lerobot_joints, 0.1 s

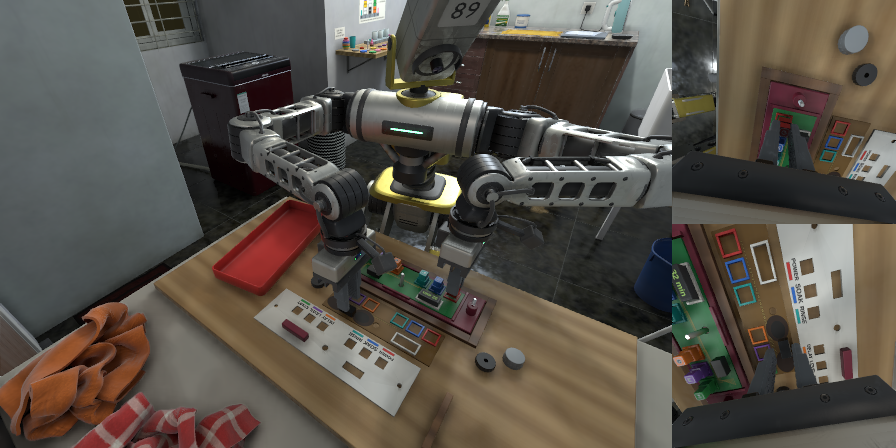R joints 96 9 -91 76 97 -88 -13, 478 21 59, 1 5 -100, 98 -18 0, 23. L joints 103 52 -96 120 99 -89 -33, 374 183 66, 0 0 -100, 98 -19 0, 13. Torso joints 277. Base. Camera 828 184 508, -71 -37 -60, -44 90 -3
{"right_j1.pos": 96.0, "right_j2.pos": 8.8, "right_j3.pos": -91.4, "right_j4.pos": 76.0, "right_j5.pos": 96.6, "right_j6.pos": -87.9, "right_j7.pos": -12.6, "right_grip.pos": 21, "left_j1.pos": 103.3, "left_j2.pos": 51.5, "left_j3.pos": -96.4, "left_j4.pos": 119.8, "left_j5.pos": 99.0, "left_j6.pos": -89.3, "left_j7.pos": -33.2, "left_grip.pos": 12, "t1.pos": 276.6, "forward.pos": 0.0, "left.pos": 0.0, "turn_left.pos": 0.0}

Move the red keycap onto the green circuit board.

{"right_j1.pos": 96.4, "right_j2.pos": 7.1, "right_j3.pos": -92.2, "right_j4.pos": 73.9, "right_j5.pos": 96.6, "right_j6.pos": -90.2, "right_j7.pos": -13.0, "right_grip.pos": 21, "left_j1.pos": 103.3, "left_j2.pos": 51.5, "left_j3.pos": -96.4, "left_j4.pos": 119.8, "left_j5.pos": 99.0, "left_j6.pos": -89.2, "left_j7.pos": -33.2, "left_grip.pos": 6, "t1.pos": 276.6, "forward.pos": 0.0, "left.pos": 0.0, "turn_left.pos": 0.0}
